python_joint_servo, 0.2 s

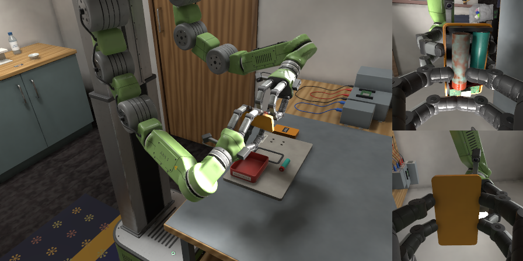R joints 20 -3 37 50 -122 129 40, 507 -90 309, 15 96 24, -5 -24 97, 47, tips 19 -32 145, 18 31 145, -18 31 145, -18 -32 145. L joints -8 3 51 58 102 -118 -31, 531 -78 327, -5 -88 -46, 7 46 -89, 11, tips 18 15 131, 18 -12 132, -18 -5 129, -18 5 128. Torso joints 756. Base. Camera 809 -791 750, -50 69 -53, 83 55 -6
right.servo_j([0.355, -0.060, 0.651, 0.873, -2.135, 2.245, 0.703])
right.gripper.move(0.047)
right.move_thumb(0.019, -0.032, 0.145)
right.move_index(0.018, 0.031, 0.145)
right.move_middle(-0.018, 0.031, 0.145)
right.move_ring(-0.018, -0.032, 0.145)
left.servo_j([-0.141, 0.060, 0.889, 1.006, 1.776, -2.062, -0.542])
left.gripper.move(0.011)
left.move_thumb(0.018, 0.015, 0.131)
left.move_index(0.018, -0.012, 0.132)
left.move_middle(-0.018, -0.005, 0.129)
left.move_ring(-0.018, 0.005, 0.128)
torso.move(0.756)
base.move(0.000, 0.000, 0.000)

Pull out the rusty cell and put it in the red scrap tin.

right.gripper.move(0.032)
right.move_thumb(0.019, 0.015, 0.120)
right.move_index(0.018, -0.030, 0.100)
right.move_middle(-0.018, -0.030, 0.100)
right.move_ring(-0.018, 0.030, 0.102)
left.servo_j([-0.150, 0.058, 0.888, 1.010, 1.767, -2.051, -0.543])
left.gripper.move(0.000)
left.move_thumb(0.018, -0.002, 0.119)
left.move_index(0.018, 0.015, 0.111)
left.move_middle(-0.018, 0.016, 0.112)
left.move_ring(-0.018, -0.016, 0.112)
